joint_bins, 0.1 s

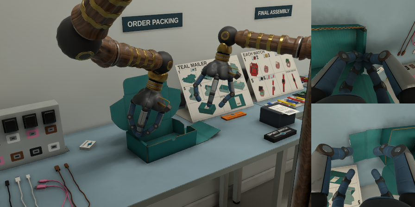R joints 62 40 -85 94 51 -86 -18, 661 -247 155, 7 24 -97, 69 69 22, 76, tips 0 -48 179, 48 0 179, 0 48 179, -48 0 179. L joints 24 58 -104 81 47 -90 29, 654 107 101, 8 34 -94, -78 61 16, 3, tips 0 12 177, 11 0 176, 0 -11 176, -11 0 176. Torso joints 575. Base. Camera -293 558 590, 82 -46 -34, -50 -87 -4

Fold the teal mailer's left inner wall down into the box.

131 129 128 123 129 130 121 99 128 128 128 128 128 128 128 128 128 128 128 128 127 127 128 126 128 129 127 3 128 130 129 131 128 130 128 125 130 125 128 130 128 128 128 128
